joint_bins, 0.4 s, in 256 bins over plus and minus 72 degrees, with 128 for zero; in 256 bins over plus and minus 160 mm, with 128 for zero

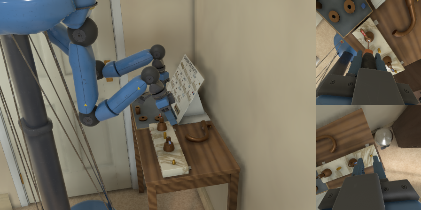R joints 40 -10 139 0 -107 0, 331 -426 272, 29 -24 -93, -64 -77 0, 26. L joints -43 33 79 -1 -112 56, 473 -149 247, 0 1 -100, 23 -97 -1, 33. Torso joints 824. Base. Camera -456 -1406 1009, 52 72 -47, 79 -61 -6

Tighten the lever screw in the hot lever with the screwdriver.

128 128 128 128 128 128 70 128 128 126 129 129 203 1 128 128 128 128
